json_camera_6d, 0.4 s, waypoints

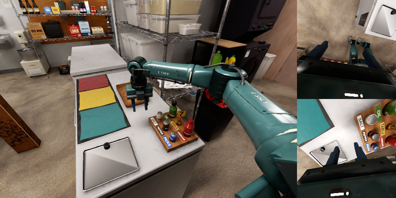R -40 43 610, 0 81 59, 98 -12 15, 46. L -408 143 181, 0 81 59, 91 -25 33, 110. Base. Head -24 36. Camera 1406, 0 -81 -58
{"right": {"position": [-0.040, 0.043, 0.610], "rotation": [-0.192, -0.577, 0.794, 0.981, -0.115, 0.153], "gripper": 0.046}, "left": {"position": [-0.408, 0.143, 0.181], "rotation": [-0.414, -0.532, 0.739, 0.910, -0.245, 0.333], "gripper": 0.110}, "base": [0.000, 0.000, 0.000], "head": [-0.418, 0.620]}

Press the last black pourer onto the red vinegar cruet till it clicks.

{"right": {"position": [-0.114, 0.073, 0.581], "rotation": [-0.291, -0.561, 0.775, 0.957, -0.175, 0.233], "gripper": 0.046}, "left": {"position": [-0.408, 0.143, 0.181], "rotation": [-0.414, -0.532, 0.739, 0.910, -0.246, 0.333], "gripper": 0.110}, "base": [0.000, 0.000, 0.000], "head": [-0.418, 0.620]}
